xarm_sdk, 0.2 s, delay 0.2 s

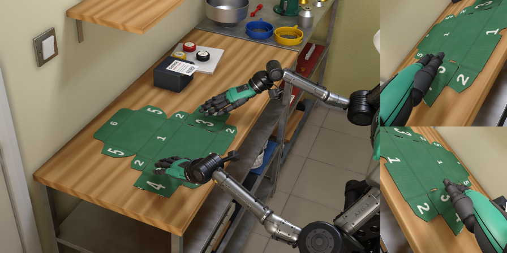R 556 -191 856, 13 5 -99, 91 40 14, 28, tips 55 104 75, 26 140 101, 4 153 102, -18 144 97, -40 120 89. L 598 179 851, 10 -9 -99, -79 60 -13, 30, tips 56 -103 75, 27 -143 97, 5 -153 102, -18 -145 97, -40 -120 89. Base. Camera 253 1206 1863, 25 -77 -59, -95 -32 2
right.set_servo_cartesian([556.4, -190.8, 855.6, 172.2, 0.3, 113.5])
right.set_gripper_position(249)
right.move_thumb(55.4, 103.8, 74.8)
right.move_index(26.1, 140.4, 100.8)
right.move_middle(4.1, 153.4, 101.9)
right.move_ring(-17.5, 144.5, 97.1)
right.move_little(-39.7, 120.2, 88.6)
left.set_servo_cartesian([597.9, 179.0, 850.8, -172.4, -0.4, -127.2])
left.set_gripper_position(263)
left.move_thumb(56.1, -103.5, 74.9)
left.move_index(26.5, -143.0, 96.5)
left.move_middle(4.6, -153.4, 101.7)
left.move_ring(-17.5, -144.7, 97.3)
left.move_little(-39.6, -120.0, 88.9)
base.move(0.0, 0.0, 0.0)

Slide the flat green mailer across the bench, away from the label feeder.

right.set_servo_cartesian([557.5, -190.4, 811.3, 172.1, 0.3, 113.5])
right.set_gripper_position(255)
right.move_thumb(55.9, 103.8, 74.7)
right.move_index(26.4, 143.2, 97.2)
right.move_middle(4.0, 153.5, 101.8)
right.move_ring(-17.5, 144.6, 97.0)
right.move_little(-40.1, 122.1, 85.6)
left.set_servo_cartesian([599.4, 179.7, 806.3, -172.2, -0.3, -127.1])
left.move_thumb(56.0, -103.9, 75.1)
left.move_middle(4.8, -153.3, 101.8)
left.move_ring(-17.5, -144.8, 96.9)
left.move_little(-40.1, -122.1, 85.5)
base.move(-0.1, -0.1, 0.0)
